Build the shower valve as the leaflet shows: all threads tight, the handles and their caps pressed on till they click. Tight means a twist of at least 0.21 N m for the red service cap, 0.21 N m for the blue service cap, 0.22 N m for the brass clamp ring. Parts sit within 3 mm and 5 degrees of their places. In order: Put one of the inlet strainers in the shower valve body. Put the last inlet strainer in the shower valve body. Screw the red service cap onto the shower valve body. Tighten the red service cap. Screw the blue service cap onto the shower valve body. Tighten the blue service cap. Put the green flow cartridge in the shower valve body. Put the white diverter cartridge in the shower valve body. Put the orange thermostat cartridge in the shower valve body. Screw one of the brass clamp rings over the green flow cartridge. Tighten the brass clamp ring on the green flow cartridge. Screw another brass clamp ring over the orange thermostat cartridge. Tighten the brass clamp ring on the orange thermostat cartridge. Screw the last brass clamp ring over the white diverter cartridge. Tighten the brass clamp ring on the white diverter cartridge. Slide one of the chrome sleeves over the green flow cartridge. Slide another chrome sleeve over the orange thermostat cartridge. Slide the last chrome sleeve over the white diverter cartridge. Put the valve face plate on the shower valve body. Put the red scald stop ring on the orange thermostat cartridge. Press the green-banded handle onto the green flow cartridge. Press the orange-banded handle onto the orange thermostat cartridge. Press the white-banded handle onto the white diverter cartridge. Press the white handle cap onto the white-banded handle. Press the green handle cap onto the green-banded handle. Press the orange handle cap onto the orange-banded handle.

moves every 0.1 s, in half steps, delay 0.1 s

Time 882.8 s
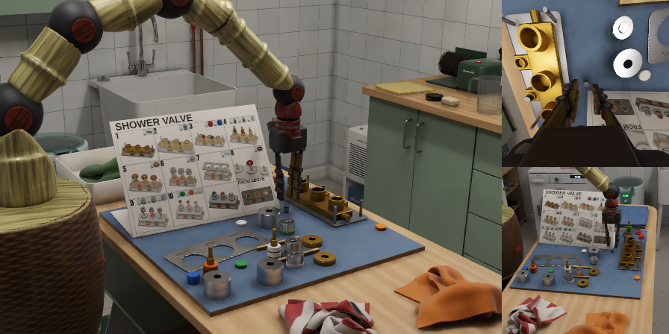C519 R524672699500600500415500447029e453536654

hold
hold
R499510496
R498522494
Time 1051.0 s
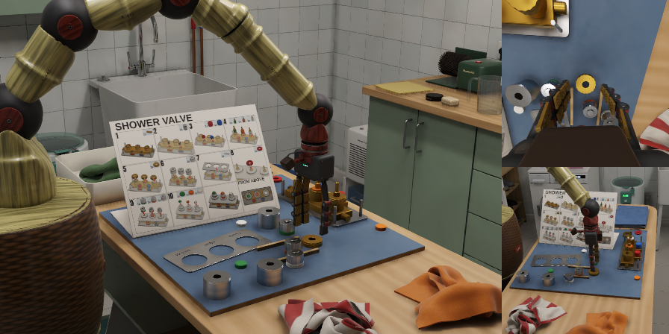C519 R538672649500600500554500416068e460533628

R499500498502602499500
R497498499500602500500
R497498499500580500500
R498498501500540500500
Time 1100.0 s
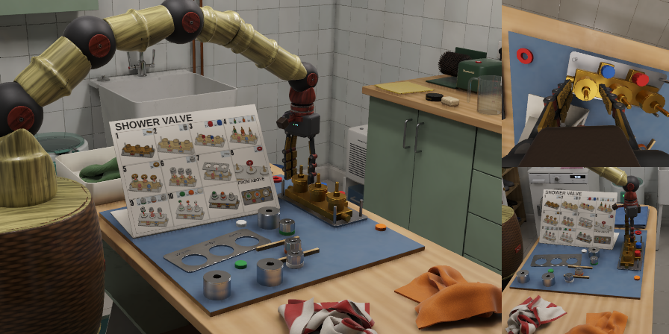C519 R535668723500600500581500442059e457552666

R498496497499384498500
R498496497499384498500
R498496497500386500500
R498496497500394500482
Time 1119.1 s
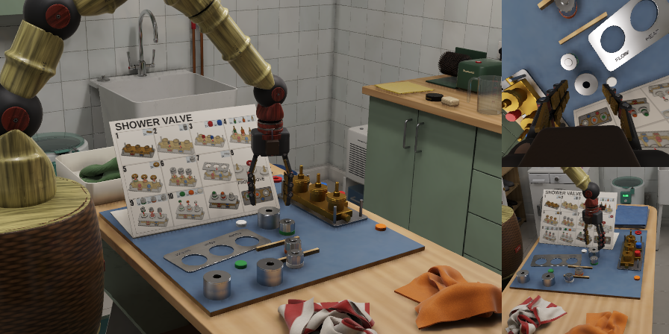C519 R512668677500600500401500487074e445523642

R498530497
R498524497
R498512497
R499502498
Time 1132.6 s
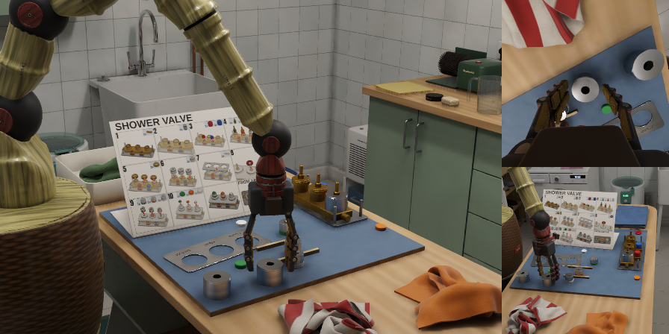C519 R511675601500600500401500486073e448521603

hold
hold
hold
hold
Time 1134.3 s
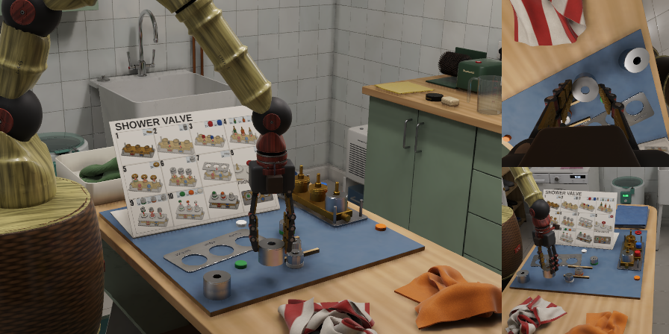C519 R512664603501600500401501485056e441513605

R528432590
R532448599500498500500
R531464605
R532474607
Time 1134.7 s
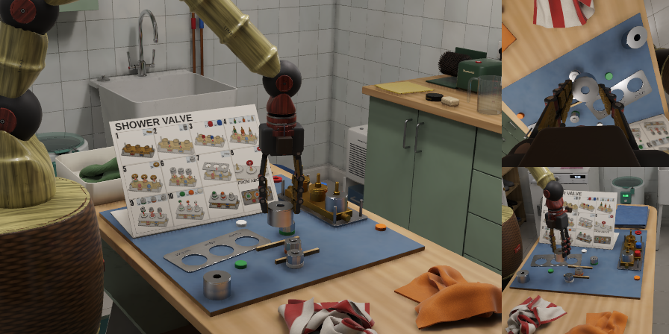C519 R518647621500600499401500485056e438509613

R533480608
R533486608503498501500
R533492608
R534496610
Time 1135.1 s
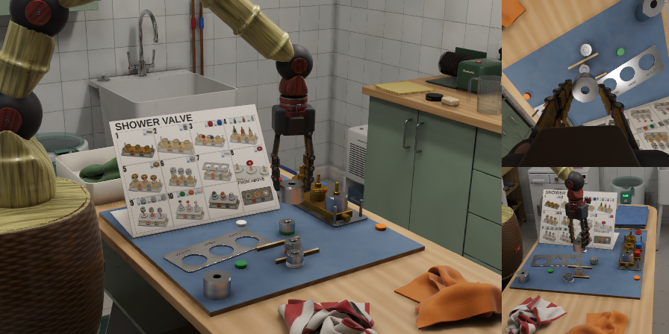C519 R525643644499600499401499484056e442512623

R534496610
R533496608
R533498608503498498500
R535498607
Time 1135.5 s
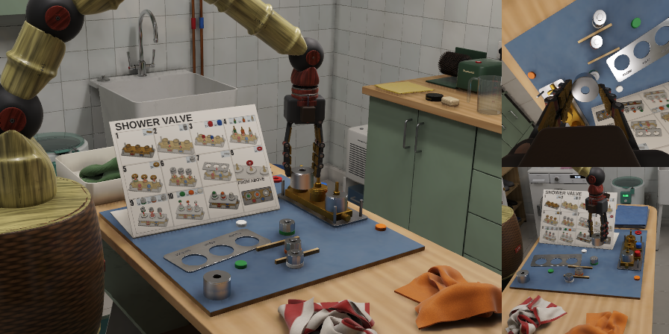C519 R533643667499600499401499484056e448519634

R534500605
R534500605
R532504604502498499500
R531506595
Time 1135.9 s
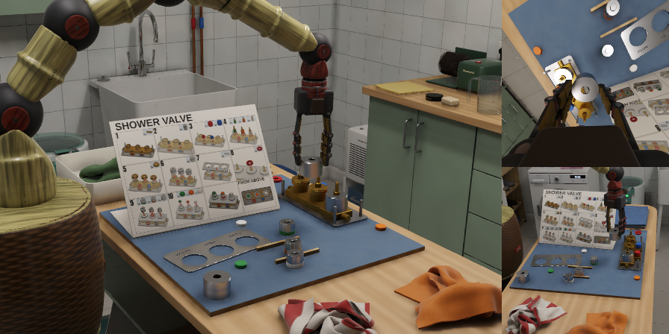C519 R540643690499600500401499483056e454530646

R522512567
R512516538
R505508514
R500500500
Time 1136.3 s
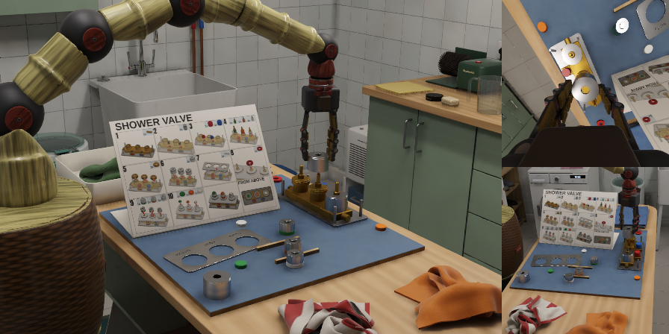C519 R545647706499600500402499482056e459541655

hold
hold
hold
hold
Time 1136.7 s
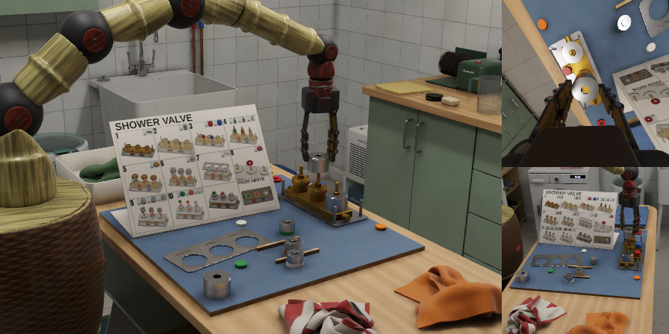C519 R545647706500600500402500482056e459542655

R499496496
hold
R498496494
hold
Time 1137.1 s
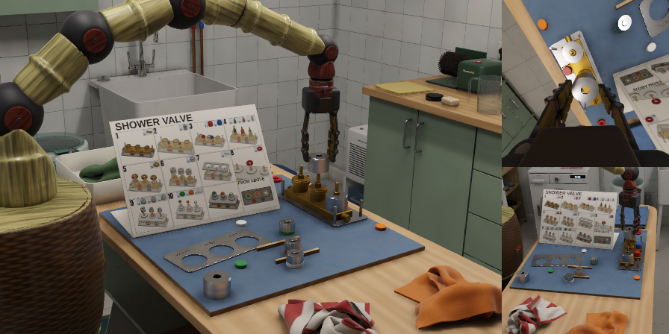C519 R546647707500600500402500482056e459542655

hold
hold
R498512497
R499528498
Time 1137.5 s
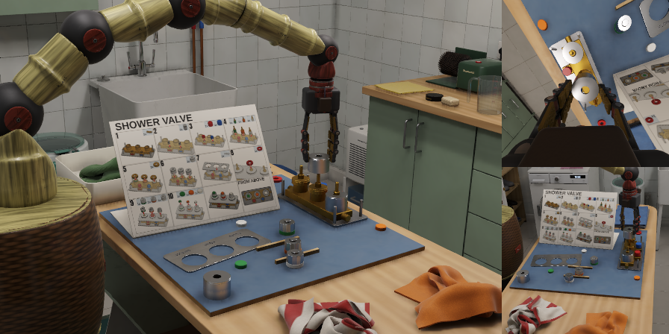C519 R546647706500600500402500482056e459542655

R498538497
R499534498
R498520497
R498508497
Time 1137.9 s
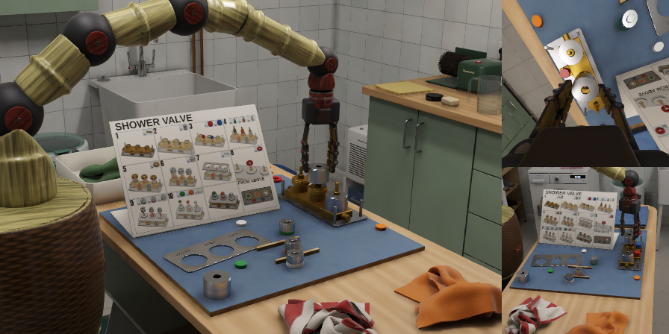C519 R546655706499600500402499482056e460546656

R498500497
hold
hold
hold
R499498496
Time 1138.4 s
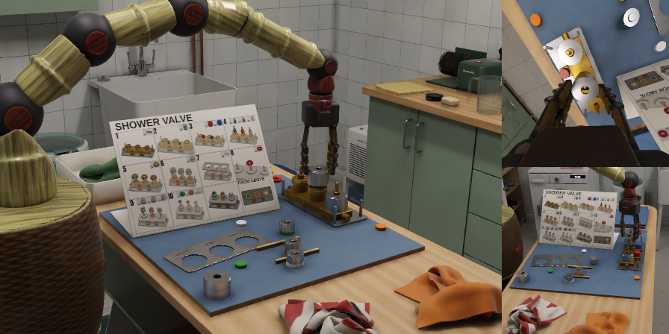C519 R546656706500600500402500482056e461546656

R498500494
R497502495
R498504497
R499504498
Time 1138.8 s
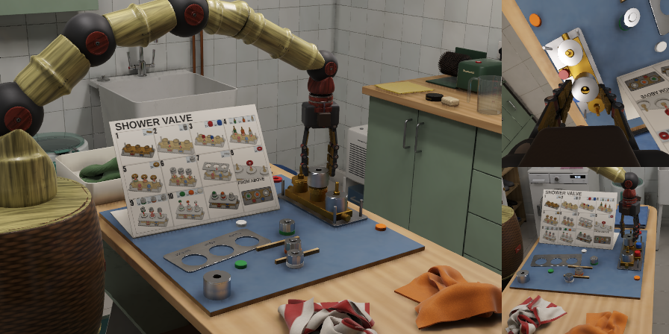C519 R546657706500600500402500482056e461546656

R498506497
R498506497
R498508497
R498506497
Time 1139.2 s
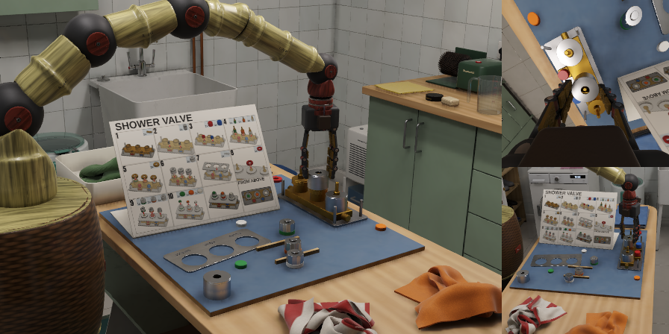C519 R546659706500600500402500482056e461547656

R498508497
R498506497
R498508497
R498506497
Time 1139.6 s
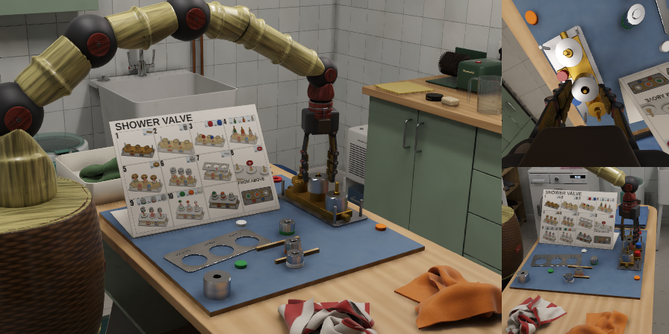C519 R546662706500600500402500482056e462549657

R499506498
R499506498
R498508497
R498508497
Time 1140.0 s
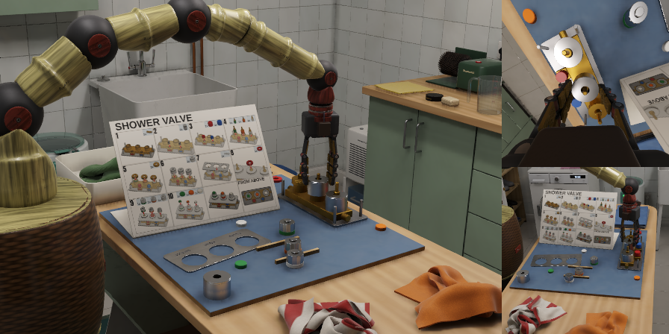C519 R546664706500600500402500482056e462550657

R498508497
R499506498
R498508497
R498508497
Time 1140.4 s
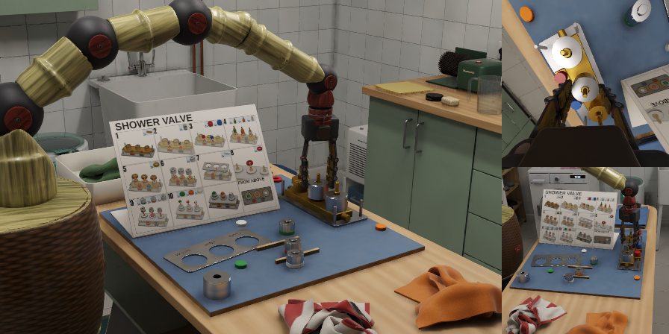C519 R546666706500600500402500482056e462551657

R498508497
R499506498
R499506498
R498506497
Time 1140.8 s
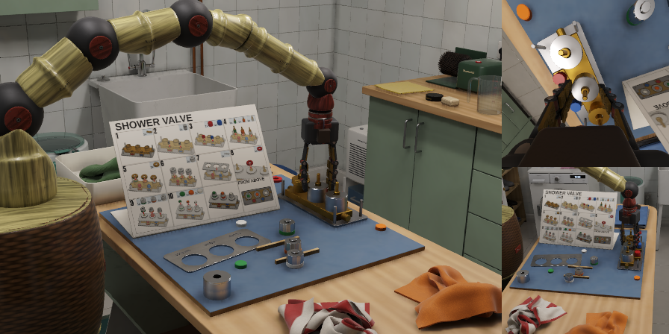C519 R546668706500600500402500482056e463553657

hold
R498498497
hold
hold
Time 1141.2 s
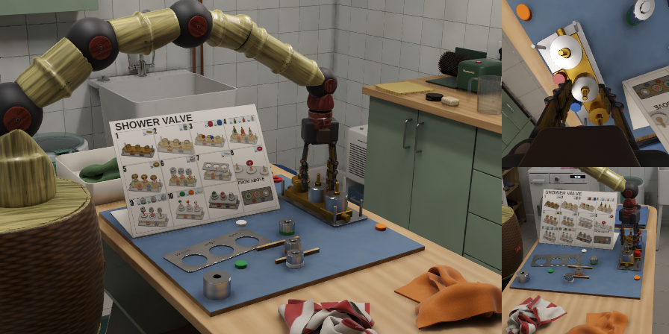C519 R546668706500600500402500482056e463553657

hold
hold
hold
hold
R498498497500500500510
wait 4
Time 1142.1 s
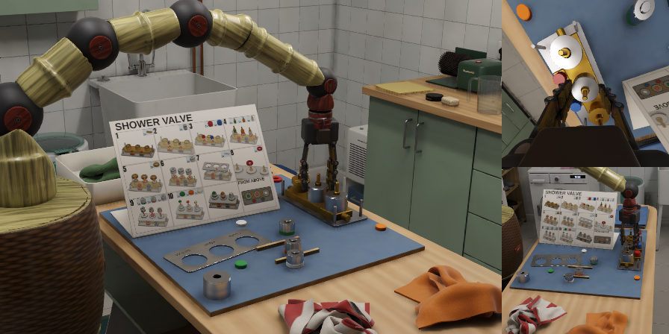C519 R546668706500600500402500482058e463553657

hold
R498490497
R498474497
R497454495500500500507
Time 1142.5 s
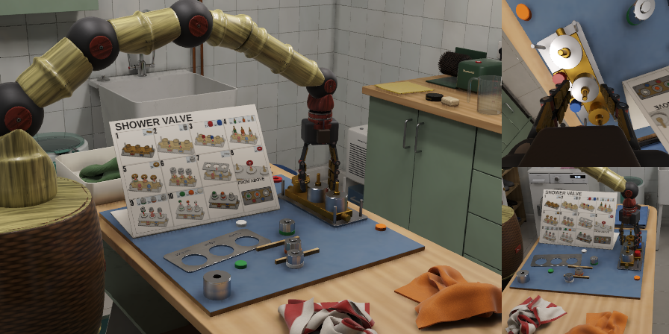C519 R546668706500600500402500482066e463553657

R489432481
R480422460
R467426435
R458442417500500500500
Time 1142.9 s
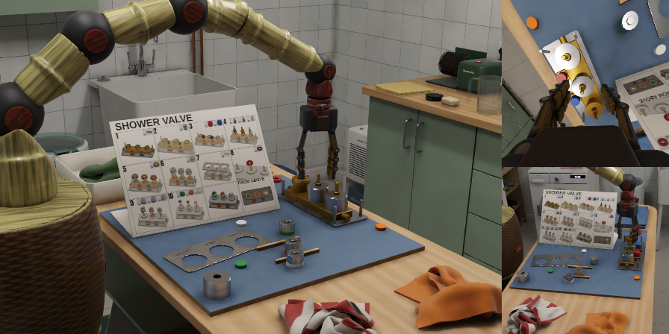C519 R544657703500600500402500482070e459543654

R450462406
R450472403
R449482401
R449486401
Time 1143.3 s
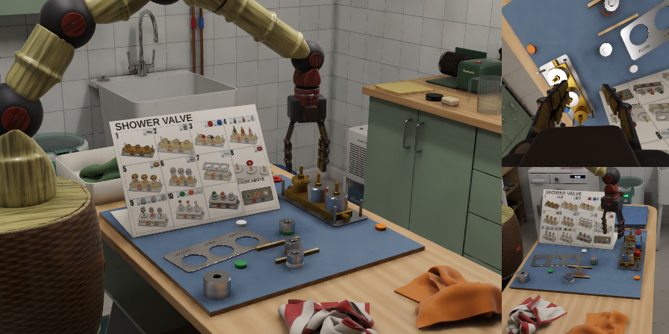C519 R534648685501600501402501482073e451526643

R448492400
R448494400
R448496400
R448496400498502501500
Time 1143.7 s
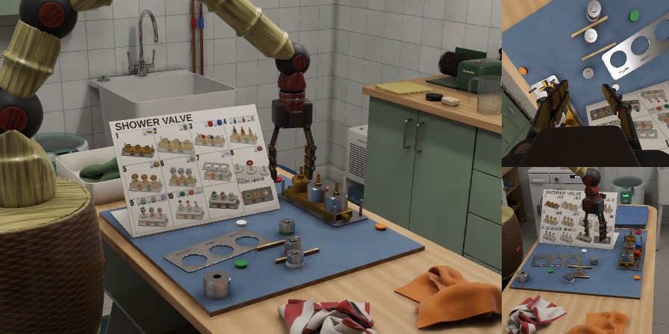C519 R524646664501600501402501482073e442515632

R449498401
R448498403
R448498403
R449498401
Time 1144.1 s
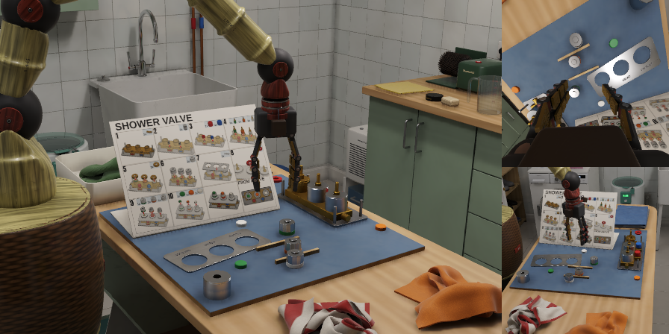C519 R513646644501600501401501483073e434508622

R448498400
R446500401
R448502403
R448506403
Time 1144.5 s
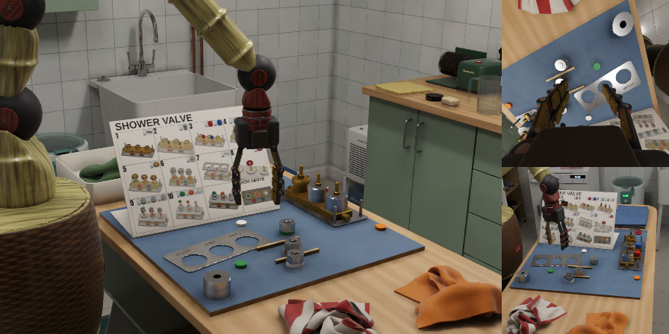C519 R503646623501600501401501483073e427503613

R449512404
R450516406
R451526407
R453538411
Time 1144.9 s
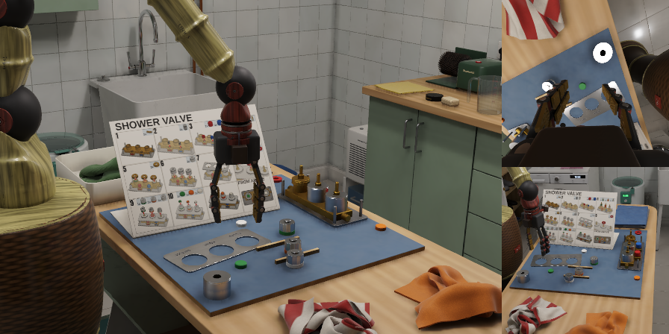C519 R493649603501600501401501483073e421501604

R461554425
R470564443
R483560468
R491548487
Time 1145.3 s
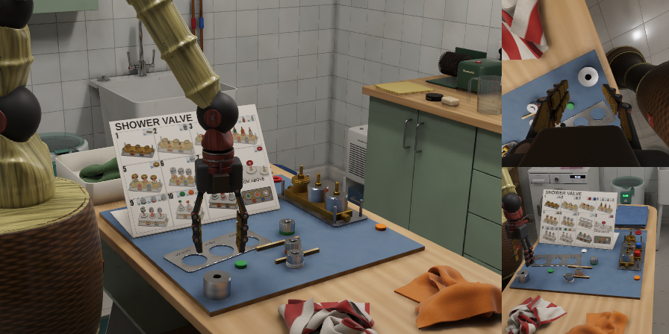C519 R485659587500600501401501483073e424505597

R497524499
R497506502
hold
hold
